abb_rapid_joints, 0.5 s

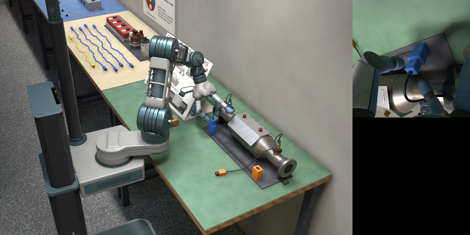R joints 17 -66 19 111 49 57 -12, 523 50 97, 14 -47 -87, 94 34 -3, 42, tips 0 -30 158, 124 0 138, 0 32 157, -124 0 138. Torso joints 577. Base. Camera -210 -1246 1118, 33 75 -57, 92 -40 0
MoveAbsJ [17.0,-65.9,18.9,111.0,48.9,56.7,-11.5], vmax, fine, tool0;
g_MoveTo 42.3;
Set_thumb [0.0,-29.8,157.6];
Set_index [123.9,0.0,138.2];
Set_middle [0.0,31.5,157.4];
Set_ring [-123.7,0.0,138.4];
Set_torso [577.5];
Set_base [0.0,0.0,0.0];

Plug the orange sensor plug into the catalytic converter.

MoveAbsJ [18.7,-77.5,4.1,124.3,48.9,51.0,-24.4], vmax, fine, tool0;
g_MoveTo 40.5;
Set_thumb [0.0,-29.9,157.6];
Set_index [124.0,0.0,137.7];
Set_middle [0.0,29.8,157.4];
Set_ring [-123.6,0.0,138.0];
